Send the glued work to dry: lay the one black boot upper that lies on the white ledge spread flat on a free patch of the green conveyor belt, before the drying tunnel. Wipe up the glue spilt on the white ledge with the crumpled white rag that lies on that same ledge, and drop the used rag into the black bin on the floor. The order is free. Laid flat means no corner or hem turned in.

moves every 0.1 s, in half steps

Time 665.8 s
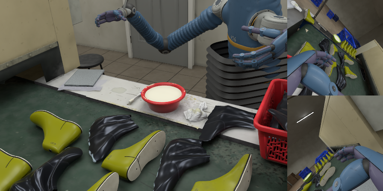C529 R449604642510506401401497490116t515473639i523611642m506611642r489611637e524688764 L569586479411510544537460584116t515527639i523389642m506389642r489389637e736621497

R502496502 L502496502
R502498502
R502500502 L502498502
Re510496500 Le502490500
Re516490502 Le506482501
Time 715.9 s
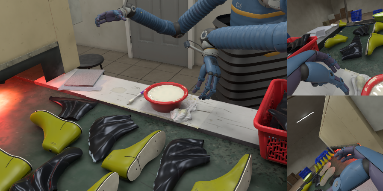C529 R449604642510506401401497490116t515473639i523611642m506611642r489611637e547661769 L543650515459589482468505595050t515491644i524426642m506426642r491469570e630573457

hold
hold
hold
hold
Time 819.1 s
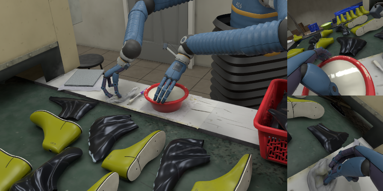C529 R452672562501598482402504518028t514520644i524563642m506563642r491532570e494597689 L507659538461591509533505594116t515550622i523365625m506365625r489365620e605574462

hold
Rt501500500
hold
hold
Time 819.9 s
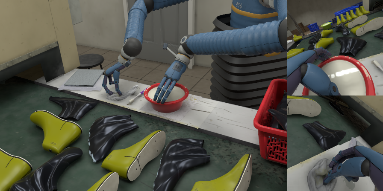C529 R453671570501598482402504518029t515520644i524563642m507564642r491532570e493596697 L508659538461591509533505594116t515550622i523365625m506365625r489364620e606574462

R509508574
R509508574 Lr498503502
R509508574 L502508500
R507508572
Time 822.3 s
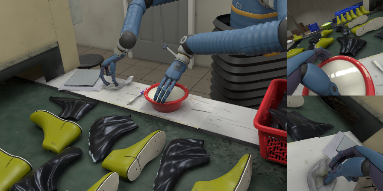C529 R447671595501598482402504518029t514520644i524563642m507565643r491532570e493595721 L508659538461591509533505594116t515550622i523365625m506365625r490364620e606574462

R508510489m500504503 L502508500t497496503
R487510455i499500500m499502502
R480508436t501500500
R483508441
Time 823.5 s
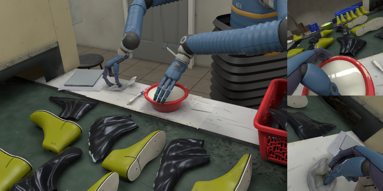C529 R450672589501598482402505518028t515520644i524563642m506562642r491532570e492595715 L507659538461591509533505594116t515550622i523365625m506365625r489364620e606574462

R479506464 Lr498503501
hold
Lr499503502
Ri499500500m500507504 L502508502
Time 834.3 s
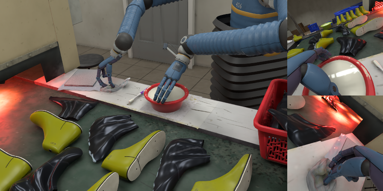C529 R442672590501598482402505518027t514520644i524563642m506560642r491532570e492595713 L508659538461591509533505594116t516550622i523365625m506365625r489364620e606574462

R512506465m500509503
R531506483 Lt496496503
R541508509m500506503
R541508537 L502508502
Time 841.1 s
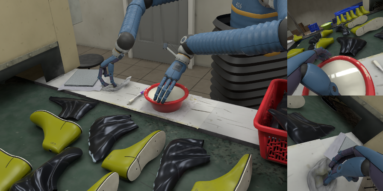C529 R443672591501598482402505518028t515519644i524563642m506561641r491532570e492594716 L508659538461591509533505594116t515550622i523365625m506365625r489364620e606574462

R483506453m500507503
R508506436
R527506429m501507503
R536506427i500500501m501506504
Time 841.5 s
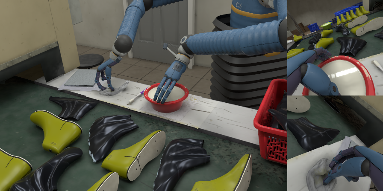C529 R443672579502598482402505518029t515520644i523563642m506564642r491532570e492595704 L508659538461591509533505594116t515550622i523365625m506365625r489364620e606574462

R536508429i501499501 L502508502
R534508426 Lr498503501
R527508442
R517508470t500501500
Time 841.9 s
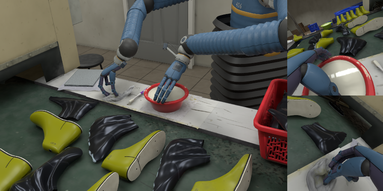C529 R449671565501598482402505518029t515520644i524563643m506564642r491532570e493596691 L508659538461591509533505594116t515550622i523365625m506365625r489364620e605574462

R507508493 Lr498503502
Rt499500500m500504503
hold
Ri499500499
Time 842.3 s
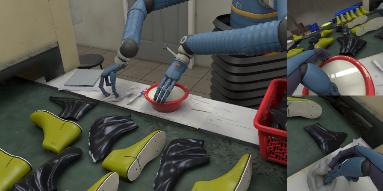C529 R449671565501598482402504518028t515520644i524563643m506564642r491532570e493596690 L507659538461591509533505594116t515550622i523365625m506365625r489364620e606574462

Rm500503503 Lr498503503
hold
R504508499m501503503
hold
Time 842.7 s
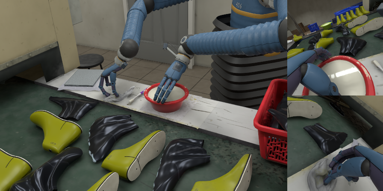C529 R449671564501598482402504518028t514520644i523563642m506564642r491532570e493596690 L508659538461591509533505594116t515550622i523365625m506365625r489364620e606574462

Rm501503503
Rt501500500 L502508500
hold
Ri501500501
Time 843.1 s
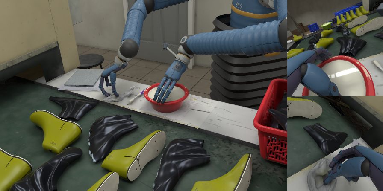C529 R449671564501598482402504518028t515520644i523563642m507563642r491532570e493596690 L508659538461591509533505594116t515550622i523365625m506365625r489364620e606574462

hold
hold
Rm500503502
Lt497495504
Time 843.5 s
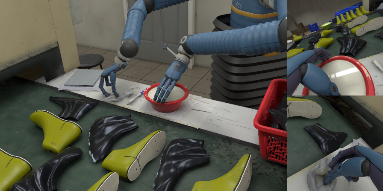C529 R449671564501598482402504518028t515520644i524563643m507563642r491532570e493596690 L508659538461591509533505594116t515550622i523365625m506365625r489364620e606574462

hold
Ri499499500m499503503
hold
hold
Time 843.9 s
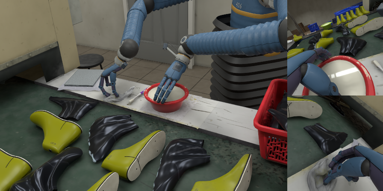C529 R449671564501598482402504518028t515520644i524563643m506564642r491532570e493596690 L508659538461591509533505594116t515550622i523365625m506365625r489364620e606574462

Ri500500499m500502502
hold
hold
Rt499500500 Lr499504502
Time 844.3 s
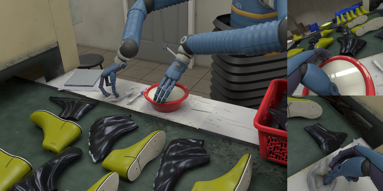C529 R449672564501598482402504518028t515520644i524563642m506563642r491532570e493596690 L508659538461591509533505594116t515550622i523365625m506365625r489364620e606574462

hold
hold
Lr498503502
hold
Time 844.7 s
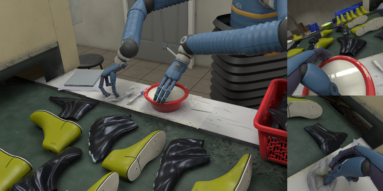C529 R449672564501598482402504518028t514520644i524563642m506563642r491532570e493596690 L508659538461591509533505594116t515550622i523365625m506365625r490365620e606574462

hold
hold
hold
Rt501500500i500500501
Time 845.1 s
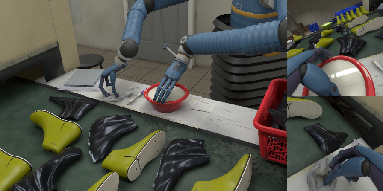C529 R449672564501598482402504518028t514520644i524563642m506563642r491532570e493596690 L508659538461591509533505594116t515550622i523365625m506365625r490364620e606574462

Rm501501503
hold
hold
Rm500502502
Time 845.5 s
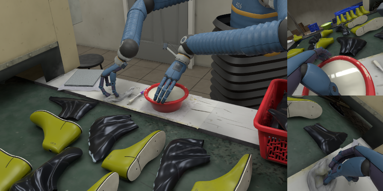C529 R449671564501598482402504518028t515520644i524563643m507562642r491532570e493596690 L508659538461591509533505594116t515550622i523365625m506365625r490364620e606574462

R504508503 Lr497503502
R492508527i500500499
R475508559m499503502
R461506583t499500500
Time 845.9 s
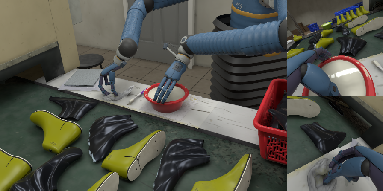C529 R448672568501598482402504518027t516520644i524562642m507560642r491532570e493595696 L508659538461591509533505594116t515550622i523365625m506365625r489365620e606574462

R462506587i500501500m499506503e498510566
R486506575m500507503
R515506557m500507503
R517506547m500507503 Lr498503502
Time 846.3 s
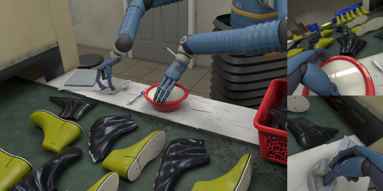C529 R443672584501598482402505518028t515520644i524563642m506562642r491532570e492595710 L507659538461591509533505594116t515550622i523365625m506365625r489364620e606574462

R499506544m500506503
R479506529i500500501
R464506509
R468506483t500501500
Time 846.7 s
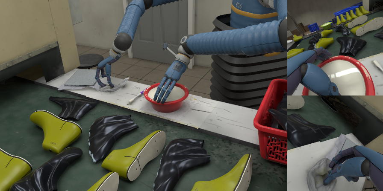C529 R439672590501598482402505518028t515520644i524563642m506562642r491532570e492595714 L508659538461591509533505594116t515550622i523365625m506365625r489364620e606574462

R479506466m500507503
R499506465
R518506475m501508504
R530506493
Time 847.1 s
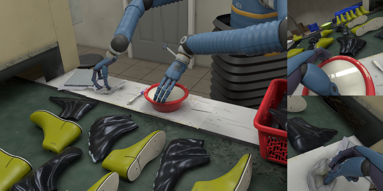C529 R438671584501598482402505519029t515521644i524563643m506565642r491532570e492595708 L507659538461591509533505594116t515550622i523365625m506365625r489364620e606574462

R533508509 L502508502r499502502
R523510522i500500499m500502502
R511510530t500499500m500501502
R496510526m499500502
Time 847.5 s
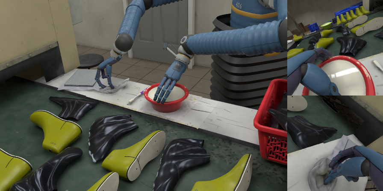C529 R442671587501598482402504518029t515521644i524563642m507565643r491532570e492595712 L508659538461591509533505594116t515550622i523365625m506365625r490364620e606574462

R485508516
R478508501m499503502
R478506486 L502508500r498503503
R490506476
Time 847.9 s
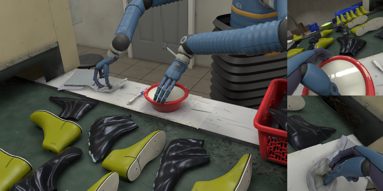C529 R438672588501598482402505518027t515519644i524563642m506560641r491532570e492595711 L508659538461591509533505594116t515550622i523365625m506365625r490364620e606574462

R505506470m500507503
R520506479
R531506495m500506503
R534508515i500499500m501504503 L502508502r497503502
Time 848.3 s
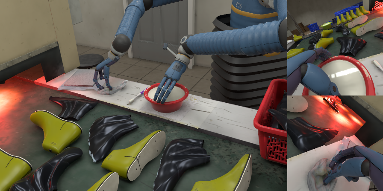C529 R440671584501598482402505518030t515520644i524564642m506565642r491532570e492595708 L508659538461591509533505594116t515550622i523365625m506365625r490364621e606574462

R527508533
R508508540m500502503 L500508502
R486508534i500499501 Lr498503501
R469508515
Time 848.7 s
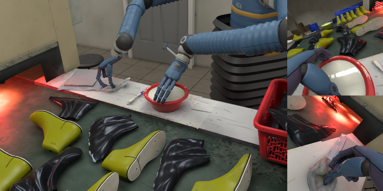C529 R442672590501598482402504518027t515520644i524562642m506561642r491532570e492594714 L507659538461591509533505594116t515550622i523365625m506365625r489364621e606574462

R461506490t501501500 L502508500
R473506467 Lt498495504r498503502
R491506454i500501500m500508504
R516506462
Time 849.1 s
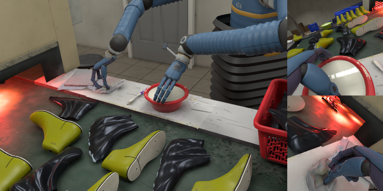C529 R436672585502598482402505518027t515520644i524562643m506561642r491532570e492594708 L507659538461591509533505594116t515550622i523365625m506365625r489364620e606574462

R538506480m500508504
R545508507t499500500m501506503
R540510531t499499500i500500499 L502508502
R526510530m500502502
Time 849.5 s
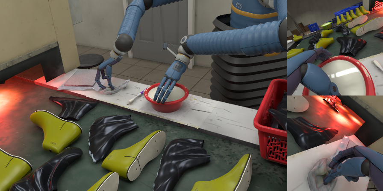C529 R443671585501598482402504518029t515521644i524563643m507566643r491532570e492594710 L508659538461591509533505594116t516550622i523365625m506365625r489364620e606574462

R514510516m499501502
Rm499501502
Rm499500502 L502508500
R504508503 Lt497495504
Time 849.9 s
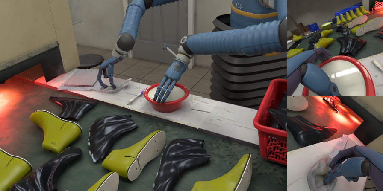C529 R444671586501598482402504518029t515520644i524563642m507565643r491532570e492594712 L507659538461591509533505594116t516550622i523365625m506365625r489364620e606574462

R503508505m499500502
R495508517 Lr499503502
R485508528m500500501
R473508518
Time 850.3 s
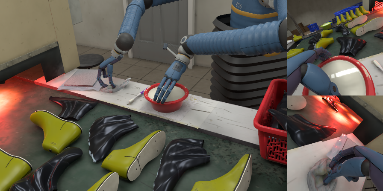C529 R442672589501598482402504518027t515520644i524563642m506560642r491532570e492594714 L508659538461591509533505594116t515550622i523365625m506365625r490364620e606574462

R468506499m500505502
R475506478i500500501 Lr498503503
R489506468m500507503
R507506471
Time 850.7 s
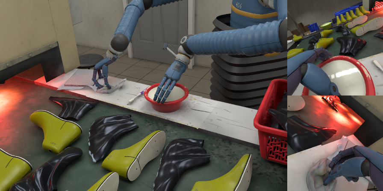C529 R437672586502598482402505518028t514519644i524563642m506561641r491532570e492594709 L508659538461591509533505594116t515550622i523365625m506365625r490364620e606574462

R521506481t501501500m501507503
R529506498
R528506513 L502508502
R518508525
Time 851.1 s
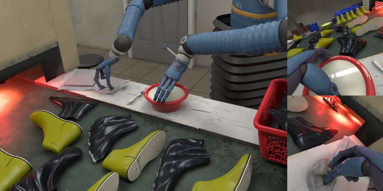C529 R441671585501598482402504518029t515521644i524563643m507565642r491532570e492594710 L508659538461591509533505594116t515550622i523365625m506365625r490364621e606574462

R506508529m500502503 Lr497503502
R492508523m499502503
R480506511i499500499
R477506494t499500500 Lr498503501
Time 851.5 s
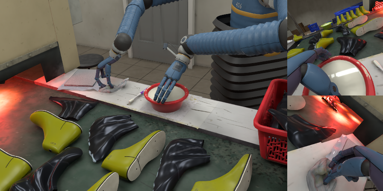C529 R440672589501598482402505518026t515520644i524562642m506560642r491532570e492594713 L508659538461591509533505594116t515550622i523365625m506365625r489364621e606574462

R481506481t499500500m500507503
R494506471 L502508500
R511506469i501500500m500508504
R529506484
